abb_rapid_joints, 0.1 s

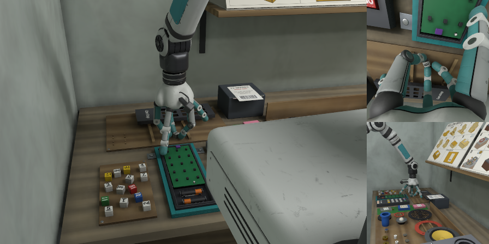R joints -13 57 84 -1 39 -29, 648 137 843, 0 -1 -100, 73 68 0, 20, tips 0 -18 146, 104 -34 137, 10 14 146, -11 15 147, -104 -34 136. Torso joints 762. Base. Camera -133 320 1289, 86 -23 -46, -25 -97 0
MoveAbsJ [-13.2,57.2,84.0,-0.8,38.6,-29.0], vmax, fine, tool0;
g_MoveTo 20.0;
Set_thumb [0.0,-18.1,146.2];
Set_index [103.8,-33.7,136.8];
Set_middle [10.4,13.7,146.1];
Set_ring [-11.3,14.8,146.7];
Set_little [-104.5,-34.1,135.7];
Set_torso [761.8];
Set_base [0.0,0.0,0.0];

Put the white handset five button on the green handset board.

g_MoveTo 22.3;
Set_thumb [0.0,-18.6,146.2];
Set_index [110.8,-35.7,130.8];
Set_middle [11.3,15.3,146.2];
Set_ring [-12.1,15.4,146.7];
Set_little [-111.5,-36.1,130.8];
Set_base [0.0,-0.1,0.0];
